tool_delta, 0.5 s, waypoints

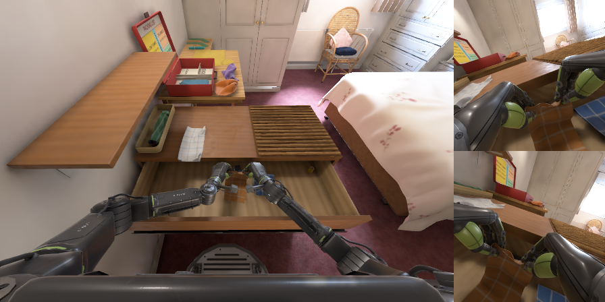R 96 668 416, -40 83 39, -1 -42 91, 0, tips 13 41 125, 24 49 125, 3 52 127, -13 47 121, -28 49 110. L 15 669 416, 39 83 39, 0 42 -91, 0, tips 16 -41 124, 22 -56 125, 4 -54 126, -13 -49 122, -27 -51 109. Base. Head 0 50. Camera 1307, 0 77 64, 100 0 0

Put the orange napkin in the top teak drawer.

R492448530526500511500t504524490i496488495m501491496r501501500l500500500 L483553526474500488500t500491497i499506498m501502499r500500500l500500500 E499500
